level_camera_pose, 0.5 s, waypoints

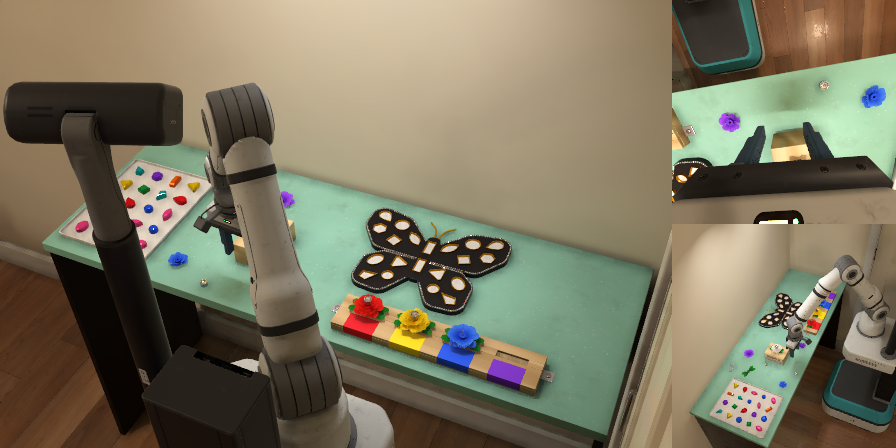R -261 1177 1257, 1 100 0, -86 0 51, 53. Base. Camera 1267, -4 66 75, 100 5 0
R435794564501600500414500551053 B500500500

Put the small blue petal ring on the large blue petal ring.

R398799581501600501410500543053
